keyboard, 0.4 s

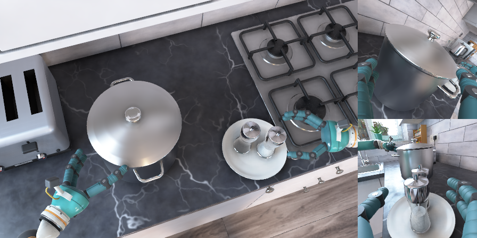R 335 876 345, -100 7 5, 5 3 100, 98, tips 0 -58 146, 12 57 147, -12 57 147. L -169 823 244, 49 21 84, 82 -45 -36, 126, tips 0 75 145, 12 -74 147, -12 -74 147. Camera 1015, 3 91 41, 100 -3 0

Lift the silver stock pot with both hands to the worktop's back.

R> a56 r28 w13 k5 e4 l1 z28 thumb 0 -9 0 index 0 7 0 middle 0 8 1 L> d1
